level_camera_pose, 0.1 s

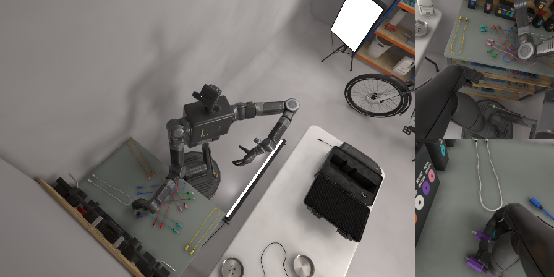R -258 1703 352, -26 88 -39, -57 18 80, 0, tips 18 37 105, 18 59 108, 6 44 64, -10 41 57, -22 41 52. L 386 1463 693, -61 66 43, 34 -27 90, 96, tips 15 12 123, 21 -106 124, 4 -106 125, -13 -107 122, -28 -104 102. Base. Camera 1720, 11 87 48, 99 -13 0
R435926338474588461443518580000t500500500i500500500m500500500r500500500l500500500 L597866423439566543534473590096t500500500i500500500m500500500r500500500l500500500 B500500500

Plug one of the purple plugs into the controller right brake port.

R433916339473588462439515578000t502519488i505477483m500501497r500501498l500501498 L597866423438566543534473590096
